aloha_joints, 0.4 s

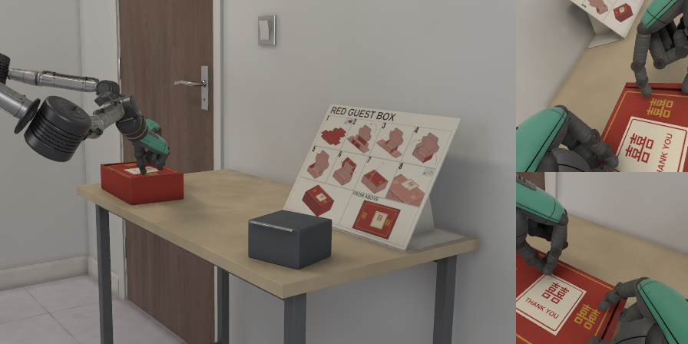R joints 62 13 -73 86 38 -52 60, 520 154 836, -10 40 -91, 95 32 4, 11, tips 16 43 124, 21 93 125, 7 45 63, -10 43 56, -21 41 51. L joints 55 68 -60 97 80 -42 -4, 550 288 841, 3 -7 -100, -87 48 -6, 0, tips 15 -44 122, 24 -51 126, 4 -48 124, -10 -44 54, -22 -42 49. Torso joints 240. Base. Camera 223 -1541 1146, 33 93 -18, 94 -33 1
[0.967, 1.190, -1.046, 1.700, 1.394, -0.730, -0.078, 0.00, 0.015, -0.044, 0.122, 0.024, -0.051, 0.126, 0.004, -0.048, 0.124, -0.010, -0.044, 0.054, -0.022, -0.042, 0.049, 1.085, 0.232, -1.271, 1.496, 0.666, -0.903, 1.052, 0.12, 0.016, 0.043, 0.124, 0.021, 0.093, 0.125, 0.007, 0.045, 0.063, -0.010, 0.043, 0.056, -0.021, 0.041, 0.051, 0.240, 0.000, 0.000, 0.000]

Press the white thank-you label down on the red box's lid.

[0.968, 1.184, -1.046, 1.688, 1.401, -0.731, -0.088, 0.00, 0.014, -0.042, 0.122, 0.024, -0.050, 0.125, 0.005, -0.049, 0.125, -0.010, -0.042, 0.059, -0.021, -0.040, 0.053, 1.064, 0.220, -1.280, 1.457, 0.649, -0.871, 1.046, 0.12, 0.016, 0.042, 0.124, 0.021, 0.094, 0.125, 0.007, 0.045, 0.063, -0.010, 0.043, 0.056, -0.021, 0.041, 0.051, 0.239, 0.000, 0.000, 0.000]
